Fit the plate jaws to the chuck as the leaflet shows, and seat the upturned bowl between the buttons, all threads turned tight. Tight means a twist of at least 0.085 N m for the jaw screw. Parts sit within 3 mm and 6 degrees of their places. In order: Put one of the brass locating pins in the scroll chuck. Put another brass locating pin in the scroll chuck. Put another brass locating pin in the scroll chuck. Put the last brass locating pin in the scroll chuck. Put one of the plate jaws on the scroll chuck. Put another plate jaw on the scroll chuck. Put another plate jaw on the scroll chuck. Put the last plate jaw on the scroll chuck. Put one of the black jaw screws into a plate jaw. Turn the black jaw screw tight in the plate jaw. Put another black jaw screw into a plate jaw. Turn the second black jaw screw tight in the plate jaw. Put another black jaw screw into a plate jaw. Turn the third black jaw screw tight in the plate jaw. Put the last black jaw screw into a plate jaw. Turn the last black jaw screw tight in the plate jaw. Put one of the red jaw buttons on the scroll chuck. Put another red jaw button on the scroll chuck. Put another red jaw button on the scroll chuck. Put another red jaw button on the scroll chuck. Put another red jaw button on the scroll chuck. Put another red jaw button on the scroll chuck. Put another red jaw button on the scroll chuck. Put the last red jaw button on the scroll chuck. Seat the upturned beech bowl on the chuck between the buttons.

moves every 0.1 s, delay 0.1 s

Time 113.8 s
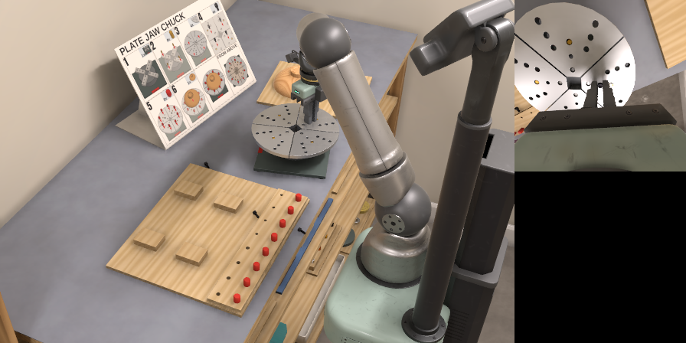C540 R541779631500600500580500560009e538675553

R499500500500510500500
hold
hold
R499500500500493500510
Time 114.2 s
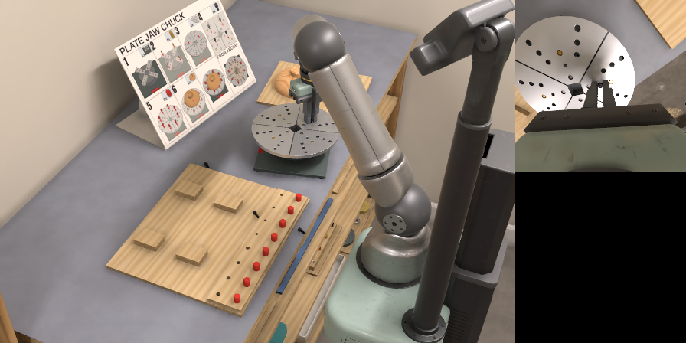C540 R541779631500600500589500545009e535676553

R499500500500483500508
R499500500500468500500
R501500500500455500500
R501500500500449500500
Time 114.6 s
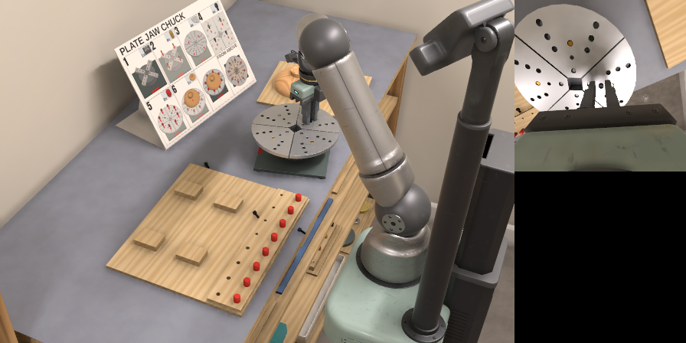C540 R540779631500600500568500573017e538675553

R500500500500448500500
R500500500500448500500
R500500500500448501500
R501500500500449500500
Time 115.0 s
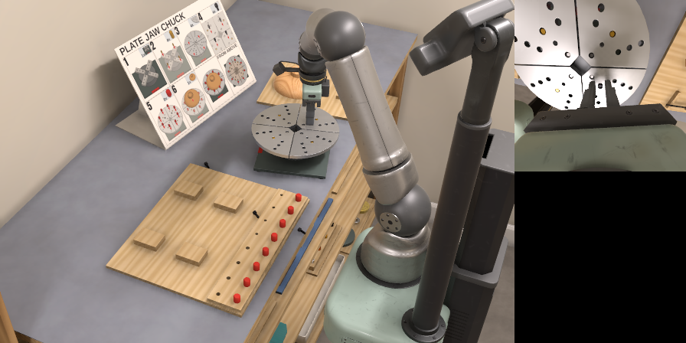C540 R540779631500600500485500599017e547671555

R501500500500449500500
R500500500500448500500
R500499500500448500500
R500499500500448500500
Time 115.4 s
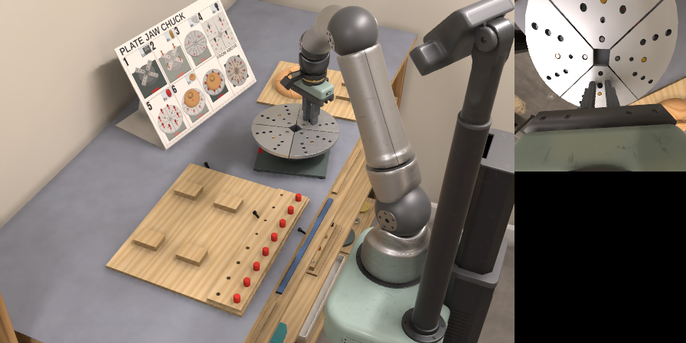C540 R540779631500600500419500559017e553670557

R500500500499448500500
R500500500499449500500
R500500500500449500500
R500500500500448500500
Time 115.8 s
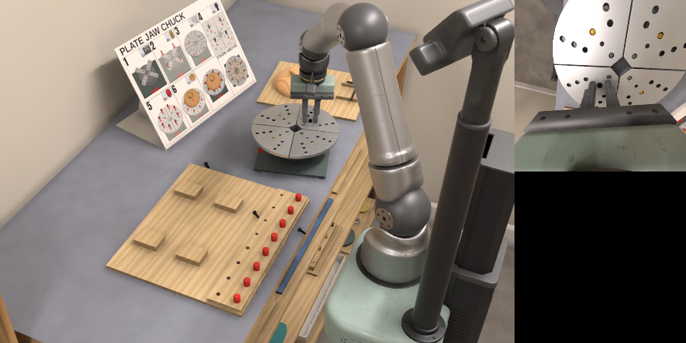C540 R540779632500600500400500494017e556669558

R500500500500448500500
R500500500500448500500
R500500500500449500500
R500500500500449500500
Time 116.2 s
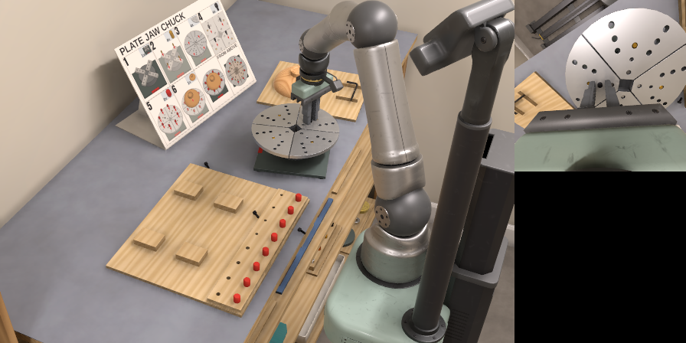C540 R540779631500600500442500419017e562669560

R500500500500448500500
R500500500500448500500
R500500500500448500500
R500500500500448500500
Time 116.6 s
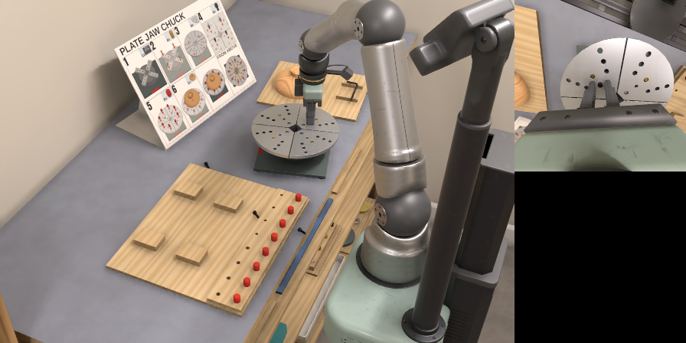C540 R540779631500600500508500400017e565669561

R500500500500449500500
R500500500500449500500
R500500500500448500500
R500500500500448500500
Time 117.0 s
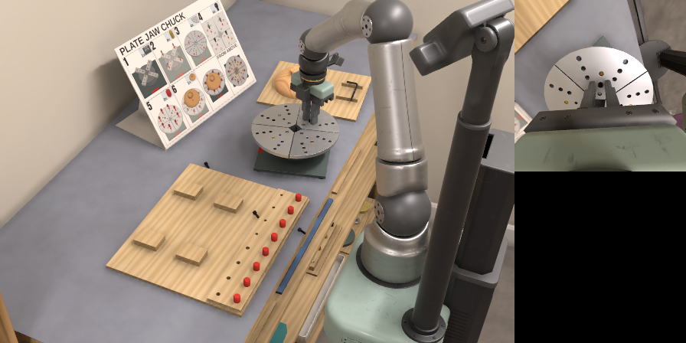C540 R540779631500600500576500435017e569669563

R500500500500452500500
R500500500500471500500
R500500500500490500500
hold
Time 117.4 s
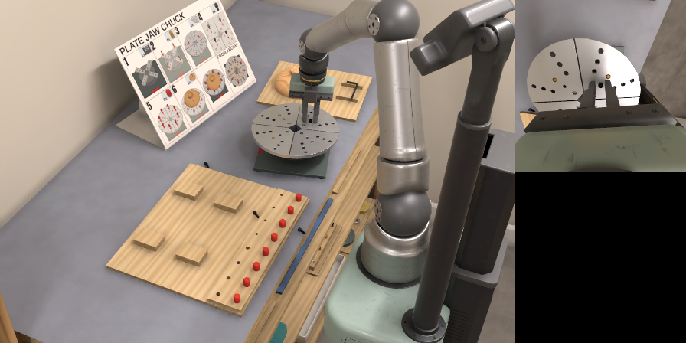C540 R540779631500600500599500487017e572669564

R501500500500500500483
hold
R500500500
hold
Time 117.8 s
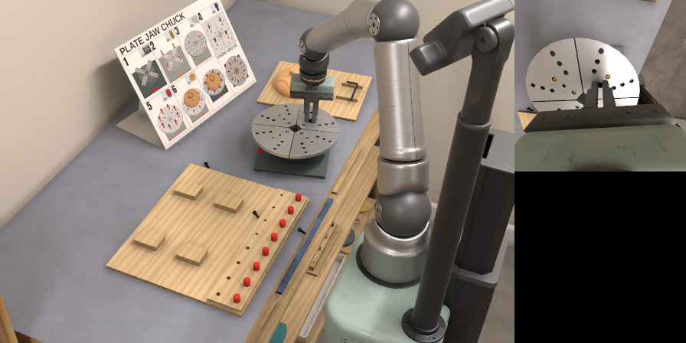C540 R541779631500600500599500487008e572669564

R499500500500504500500
R499500500500523500500
R499500500500543500500
R499500500500551500500
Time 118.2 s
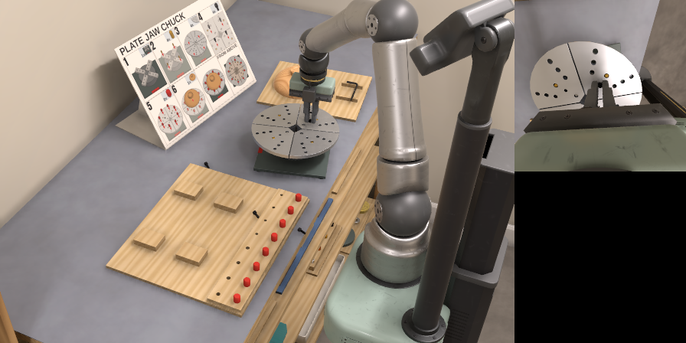C540 R541779631500600500593500463008e571669563

R499500500500553500500
R499500500500553500500
R499500500500553500500
R499500500501553500500
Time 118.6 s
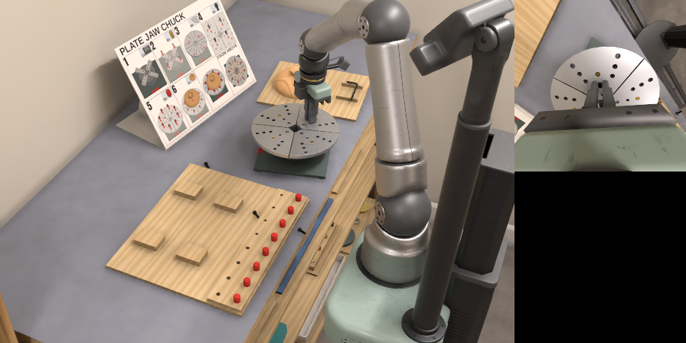C540 R541779631500600500538500407008e567669562

R499500500501553500500
R499500500500553501500
R499500500500553501500
R499500500500553500500
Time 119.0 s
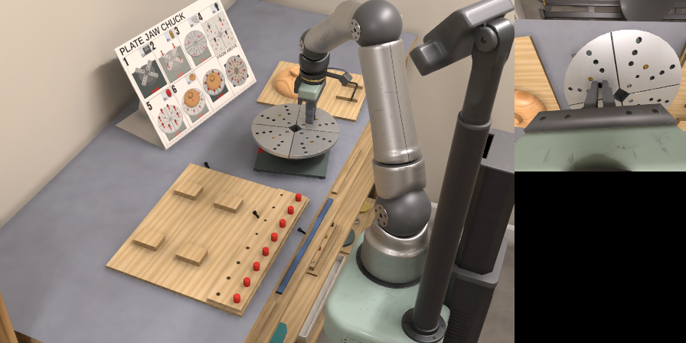C540 R541779631500600500459500409008e563669560

R499500500500553500500
R499500500500553500500
R499500500500552500500
R499500500500553500500
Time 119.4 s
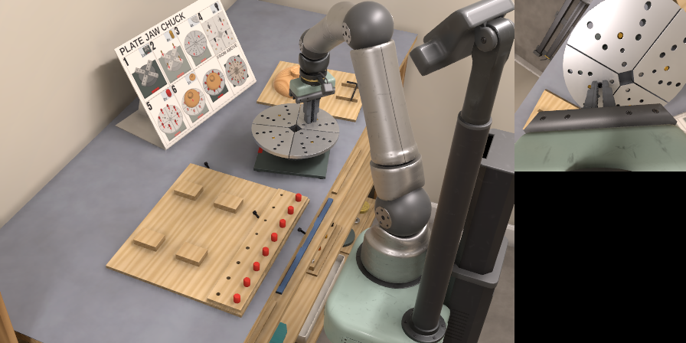C540 R541779631500600500406500467008e559669559

R499500500500553500500
R499500500500553500500
R499500500500553500500
R499501500501553500500
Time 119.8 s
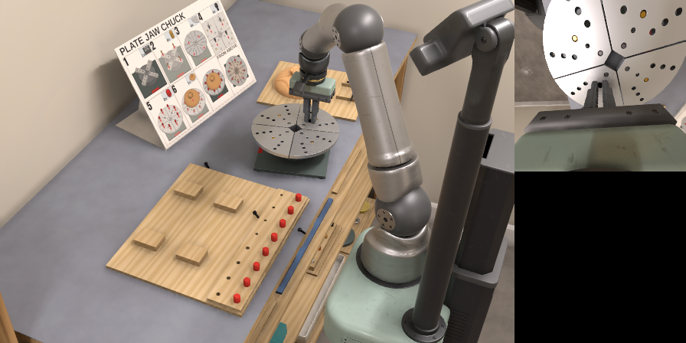C540 R541779631500600499411500546008e554670558

R499501500501553500500
R499501500500553500500
R500501501500554500500
R500501501500554500500
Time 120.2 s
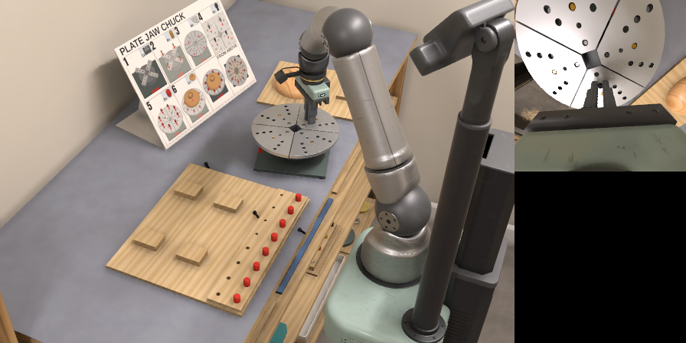C540 R540779631500600500472500596009e549671556

R500501500500553500500
R500501500500553500500
R501501500500554500500
R500501499500553500500
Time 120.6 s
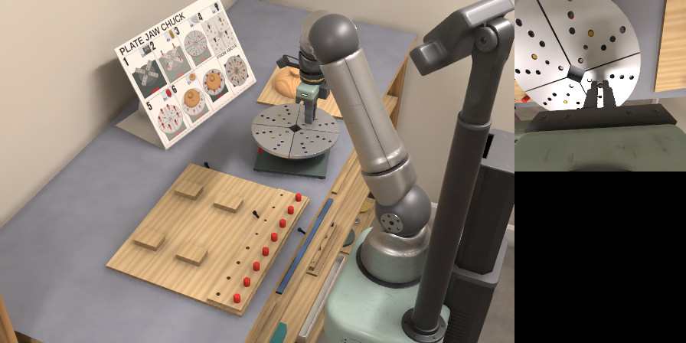C540 R540779632500600500550500587009e542673554

R500501499500549500500
R500501499500531500500
hold
hold
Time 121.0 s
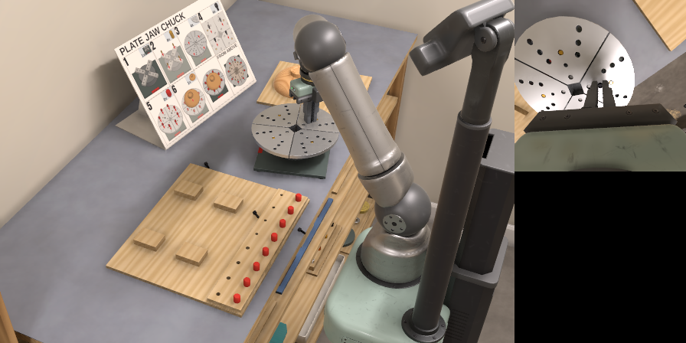C540 R540779632500600501589500545008e535676552

R499501499499500500500
hold
hold
R499501499500500500511
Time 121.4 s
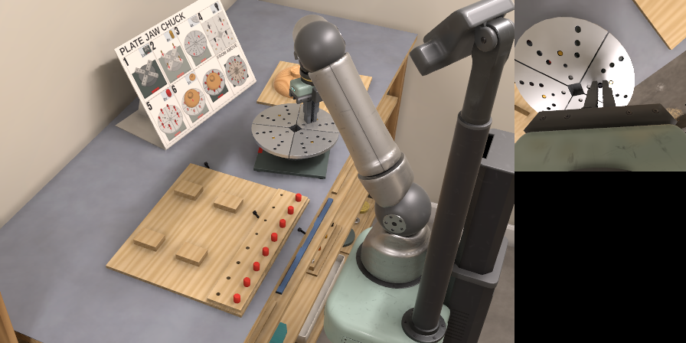C540 R540779632500600500589500545008e535676552

hold
hold
hold
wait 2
R500489499500497500500
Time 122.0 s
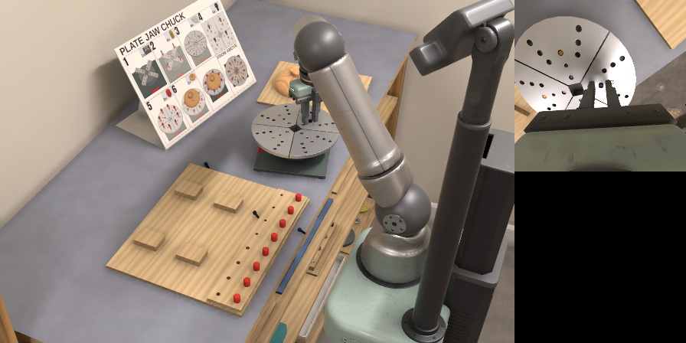C540 R540779631500600500589500545019e535676552

R498479495501493501500
R494482488504484503500
R491491482506476504500
R490496478506472505500
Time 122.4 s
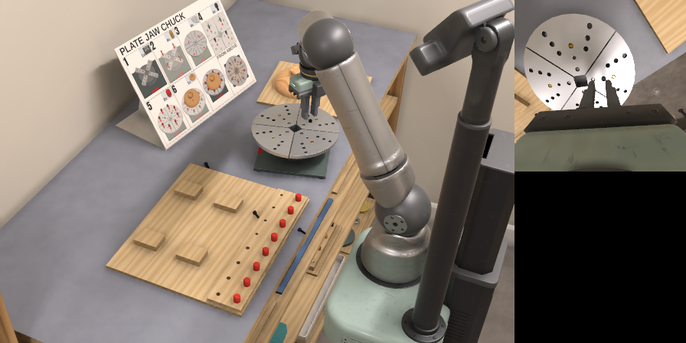C540 R539773629498600503583500556019e540671547

R489499478505471506500
R489500478504471507500
R489501478504471507500
R489500478503471508500
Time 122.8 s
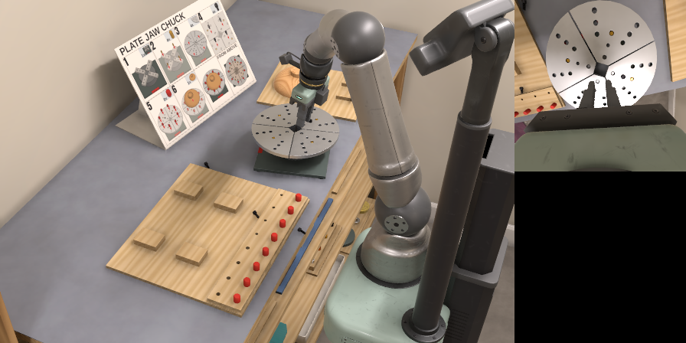C540 R534772619486599508551500586019e553664540

R489500478502471508500
R489501478501471508500
R489501478500471508500
R489501478499471508500
